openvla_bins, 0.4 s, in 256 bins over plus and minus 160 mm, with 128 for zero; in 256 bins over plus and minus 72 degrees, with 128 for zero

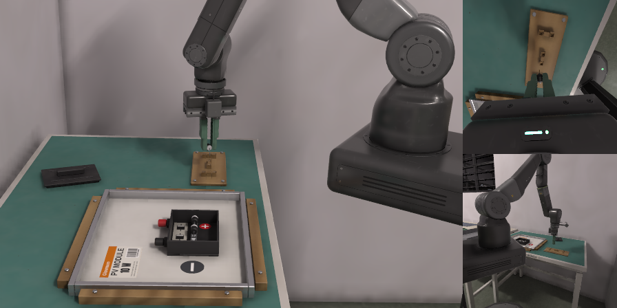R -51 -23 1395, -4 93 37, 96 -6 26, 11. Camera 1299, 3 -93 -37

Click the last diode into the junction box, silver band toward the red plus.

125 153 61 131 58 100 0
